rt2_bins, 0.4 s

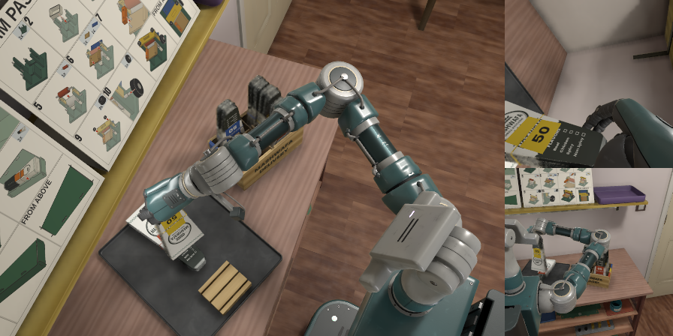R 596 29 318, 59 -17 -79, 28 96 0, 45, tips 15 15 124, 24 76 126, 6 74 125, -10 43 56, -22 42 51. Base. Camera 175 280 1317, 25 -38 -89, -87 -49 -4

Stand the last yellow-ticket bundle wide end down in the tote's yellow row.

0 128 58 148 124 114 126 173 128 128 128 128 128 128 128 128 128 128 128 128 128 128 128 128 128 128
